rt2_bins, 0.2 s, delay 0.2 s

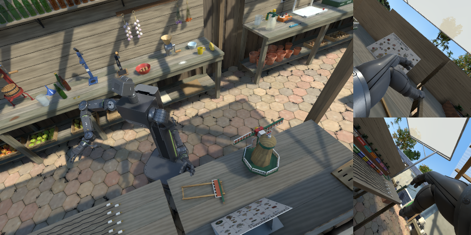R 536 -326 301, 72 -22 -66, 70 22 68, 67, tips 13 -1 105, 20 79 105, 5 79 105, -9 34 55, -18 33 50. L 301 477 229, 100 8 1, 8 -99 -11, 67, tips 13 0 104, 20 -79 105, 5 -79 105, -8 -34 56, -18 -33 50. Base. Camera 762 796 1408, -57 -37 -73, -41 90 -14

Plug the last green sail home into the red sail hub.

0 128 128 128 128 128 128 42 128 128 128 128 128 128 128 128 128 128 128 128 128 128 128 132 139 116 131 144 133 49 128 127 128 128 129 128 128 128 128 128 128 128 128 128 128 128 128 128
